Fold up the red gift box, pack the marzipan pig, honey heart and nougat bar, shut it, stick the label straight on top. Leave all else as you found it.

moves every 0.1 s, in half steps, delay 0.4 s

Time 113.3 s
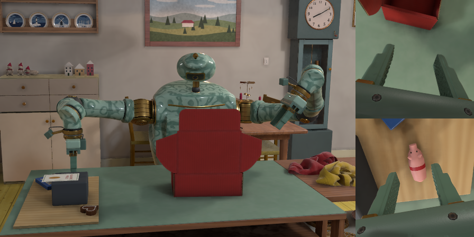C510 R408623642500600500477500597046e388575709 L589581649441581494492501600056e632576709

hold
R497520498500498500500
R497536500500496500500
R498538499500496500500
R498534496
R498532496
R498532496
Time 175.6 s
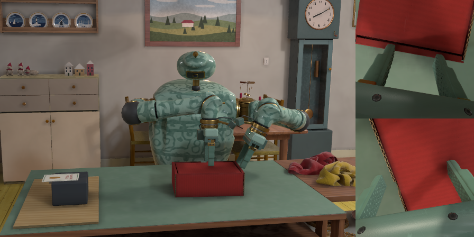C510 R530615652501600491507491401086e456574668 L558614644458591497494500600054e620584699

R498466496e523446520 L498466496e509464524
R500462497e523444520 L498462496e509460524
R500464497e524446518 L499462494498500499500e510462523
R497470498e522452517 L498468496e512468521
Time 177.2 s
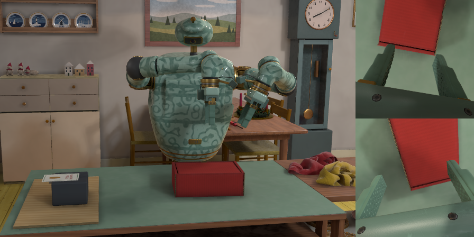C510 R529579652501600491507491401086e460533682 L558579644458591497494500600054e607548706

hold
hold
hold
hold
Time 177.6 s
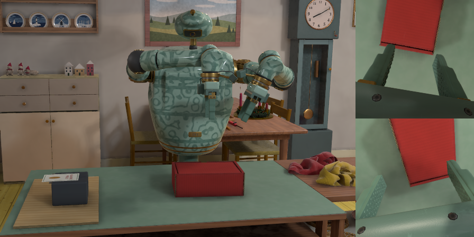C510 R529574652501600491507491401086e460527684 L558574644458590497494500600054e604543707

R472508487496502499460
R446514475489502502460
R421518465482502501460
R406522459477504500484
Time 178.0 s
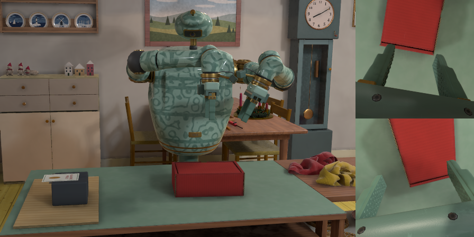C510 R529574652501600491507491401086e460527684 L558574644458591497494500600054e604543707

R401524458476504499500
R401524458477504500500
R400522460477504500500
R400522460474504501500
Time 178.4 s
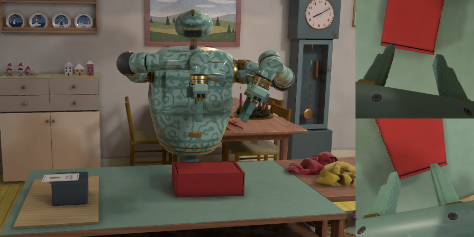C510 R516577646500598480505480402036e450529683 L558574644458590497494500600054e604543707

R399524461474504501500
R398524463477504500500
R398524463477504500500
R399524464476504502500
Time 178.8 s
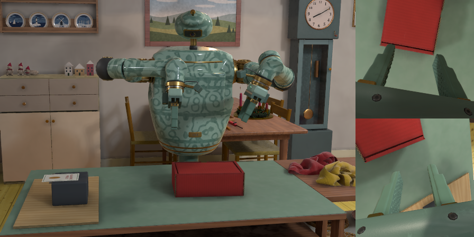C510 R494581638498592462502462408036e430534687 L559574644458590497494500600054e604543707

R399524464474504501500
R400524467476504499500 L498506493
R397524470477504500500 L492522487500498497500
R396526472476504502500 L488544479496496495500
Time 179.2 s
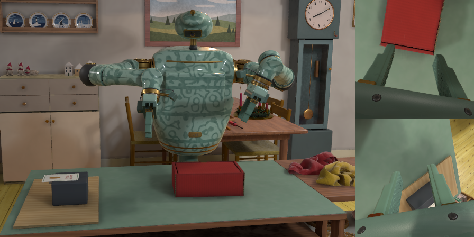C510 R475585631497585447500447415036e412541695 L558574644458590497494500600054e604543707

R396526472474504501500 L486564469490494493500
R396526475476504499500 L482578464488492493500
R397524477476504499500 L479584462488494493500
R396524479474504501500 L479580462487494490500
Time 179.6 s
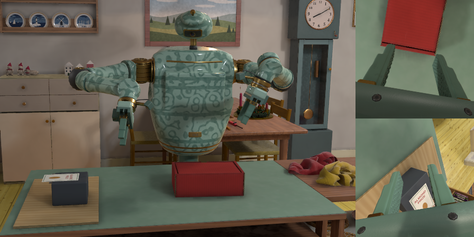C510 R452590625494573432498432427036e398546707 L558576643458591497493501600054e604544707

R394526481474504501500 L482568467489494492500
R395526483476504499500 L488552476492494494500
R396526485476504499500 L492528484
R400526487477504500500 L497510490
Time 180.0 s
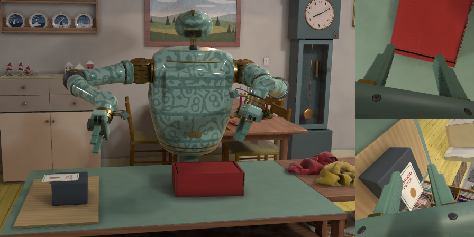C510 R429594620491559420497419441036e389549719 L555591637463592488489509599054e600552706

R414522491480504500500
R436518492484502501500e492498517
R463512492492502501500e494492511
hold
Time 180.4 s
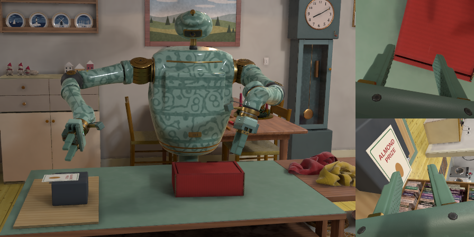C510 R403599617488540409495409460036e385551726 L552602633468593481486515598054e596557706

hold
hold
hold
hold
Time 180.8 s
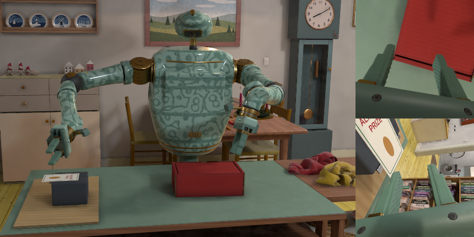C510 R392602616486532406495405468036e385553728 L552602633468593481486515598054e596557706

hold
R498506493
R496506492
hold
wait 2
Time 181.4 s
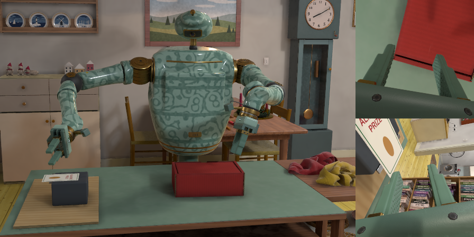C510 R392601616486532406495405468036e385553728 L552602633468593481486515598054e596557706

R492522497486500502500
R488540496475502504500
R488550496470500503500
R488550496468500503500
R487544490470500503500
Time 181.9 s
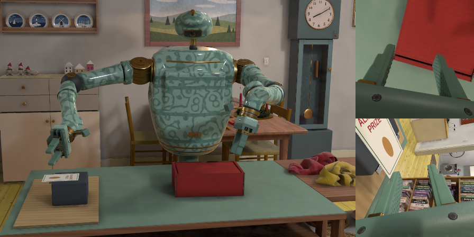C510 R392601616486532406495405468036e385553728 L552602633468593481486515598054e596557706

R489538482478500503500
R490526473489500502500
R491516466496500499500
R489510462
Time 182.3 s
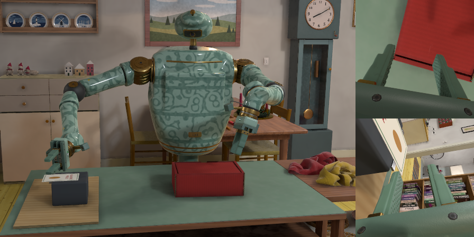C510 R390609616484514402498401486036e389564725 L552602633468593481486515598054e596557706

R489510464
R491510476
hold
hold
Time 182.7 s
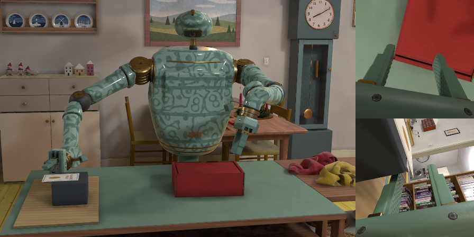C510 R389614611485500401500400500036e396572720 L552602633468593481486515598054e596557706

hold
hold
hold
R495508496
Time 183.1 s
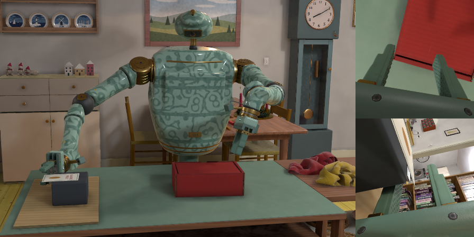C510 R388615607484500401500400500036e399574717 L552602633468593481486515598054e596557706

hold
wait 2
R495508494500500500496
hold
R495508494500500500496
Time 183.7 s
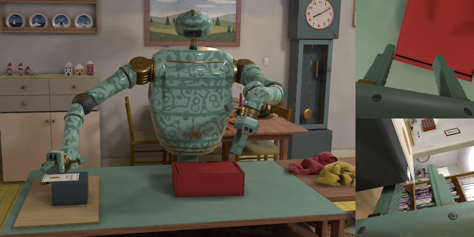C510 R388615608484500401500400500036e399574717 L552602633468593481486515598054e596557706

hold
R495508494500500500496
hold
R495508494500500500496
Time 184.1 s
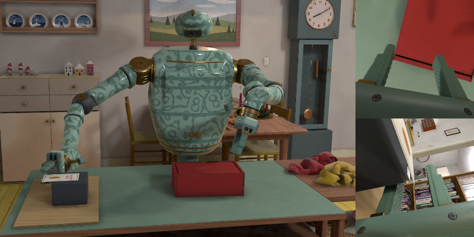C510 R388615608484500401500400500032e399574717 L552602633468593481486515598054e596557706

hold
R493510492500500500496
hold
R496508492500500500496
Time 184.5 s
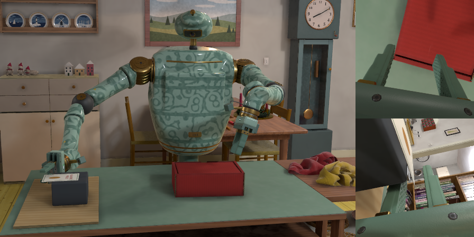C510 R388615608484500401500400500024e399574718 L552602633468593481486515598054e596557706

hold
R495508494498498499497
hold
R495508494501500498497
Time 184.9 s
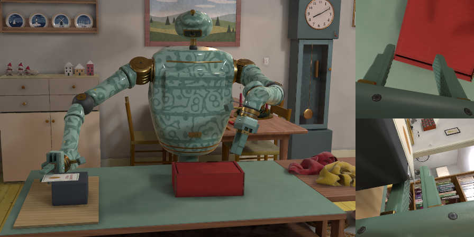C510 R388615608484500401500400500012e399574717 L552602633468593481486515598054e596557706

hold
R496508495500500500500
hold
hold
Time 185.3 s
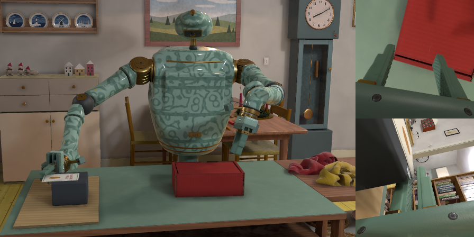C510 R388615608484500401500400500000e399574717 L552602633468593481486515598054e596557706

hold
hold
hold
R495508494
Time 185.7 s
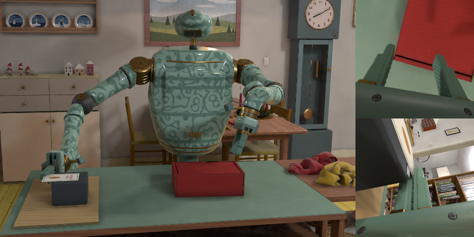C510 R388615608484500401500400500000e399574718 L552602633468593481486515598054e596557706

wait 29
R498496493e480476510
R499484494
R499478494
R499476494
R501468496
R505460496
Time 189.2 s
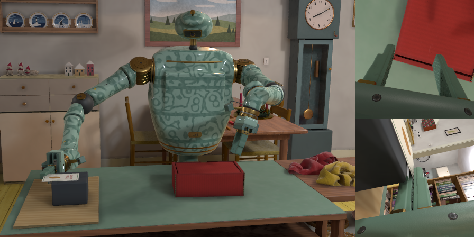C510 R388614608484500401500400500000e398572717 L552602633468593481486515598054e596557706

R508458496
R505466496
R501482496
hold
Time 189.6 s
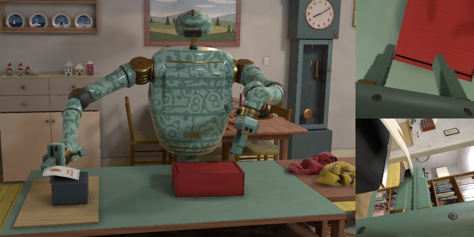C510 R389607608484500401500400500000e394568720 L552602633468593481486515598054e596557706

hold
hold
hold
R520506503 L498504493500500500460
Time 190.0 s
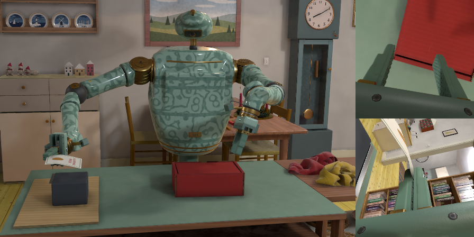C510 R391598608484501401500400499000e391563722 L552602633468593481486515598054e596557706

R547506510 L498504493500500500460
R571504519 L499504494500500500464
R589504522500502500500
R595504524e504502495
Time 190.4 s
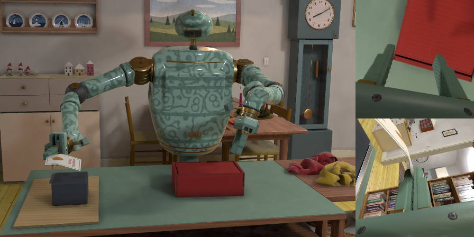C510 R391598608484500401500400500000e391563722 L552602633468593481486515598054e596557706

R595504524
R595504524498502499500
R595504524
R596504525
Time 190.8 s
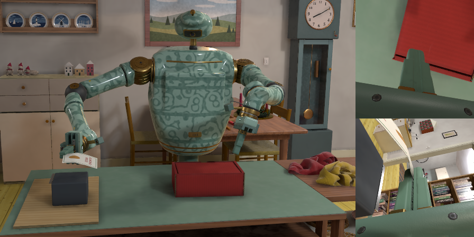C510 R407598613483501401500400499000e390564723 L552602633468593481486515598000e596557706

R598504523500502500500e534534475
R598504523e542538471
R596504525497502500500e550544473
R595502524
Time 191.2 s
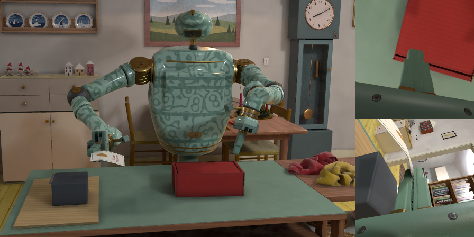C510 R426598618482501402500400500000e394568720 L552602633468593481486515598000e596557706

R595502524
R596504525500502500500
R596502525e581554476
R596498525500502500500e587548478
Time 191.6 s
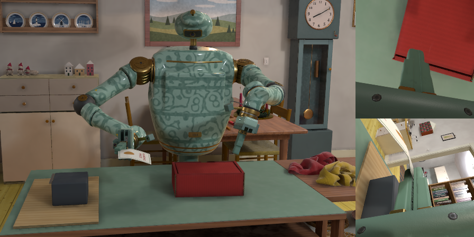C510 R448598624481501402500400499000e402576715 L552602633468593481486515598000e596557706

R596492525e593546483
R596490525500502497500e600544487
R595494524e604540491
R595504524e607536498
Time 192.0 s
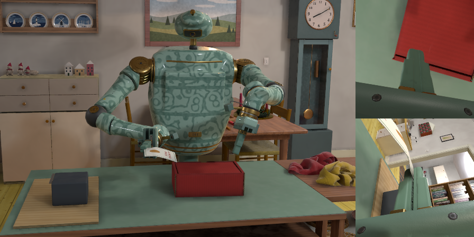C510 R472598631480500402500400500000e416586711 L552602633468593481486515598000e596557706

R590512523500502500500e608530503
R574516521
R556514515
R528510506
